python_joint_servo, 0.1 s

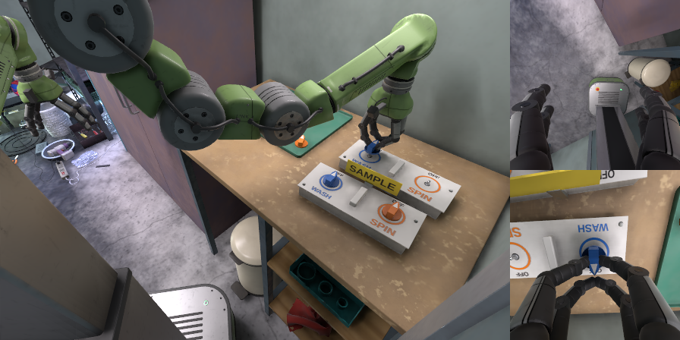R joints 75 25 34 53 120 148 11, 222 -709 79, 0 0 -100, 82 57 0, 7, tips 18 -12 145, 18 10 146, -18 4 145, -18 -5 145. L joints -6 -36 92 60 112 158 -153, 430 160 107, 0 0 -100, 0 -100 0, 126, tips 18 74 147, 18 -74 147, -18 -74 147, -18 74 147. Torso joints 750. Base. Camera -286 -339 524, 72 -6 -70, -13 -99 -5
right.servo_j([1.304, 0.437, 0.597, 0.929, 2.099, 2.577, 0.187])
right.gripper.move(0.007)
right.move_thumb(0.018, -0.012, 0.145)
right.move_index(0.018, 0.010, 0.146)
right.move_middle(-0.018, 0.004, 0.145)
right.move_ring(-0.018, -0.005, 0.145)
left.servo_j([-0.102, -0.625, 1.607, 1.048, 1.947, 2.752, -2.664])
left.gripper.move(0.126)
left.move_thumb(0.018, 0.074, 0.147)
left.move_index(0.018, -0.074, 0.147)
left.move_middle(-0.018, -0.074, 0.147)
left.move_ring(-0.018, 0.074, 0.147)
torso.move(0.750)
base.move(0.000, 0.000, 0.000)

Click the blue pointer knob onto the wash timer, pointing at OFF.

right.servo_j([1.303, 0.429, 0.581, 0.942, 2.115, 2.557, 0.197])
right.gripper.move(0.000)
right.move_thumb(0.018, 0.023, 0.121)
right.move_index(0.017, -0.039, 0.103)
right.move_middle(-0.018, -0.040, 0.102)
right.move_ring(-0.018, 0.040, 0.102)
base.move(0.000, 0.000, 0.001)
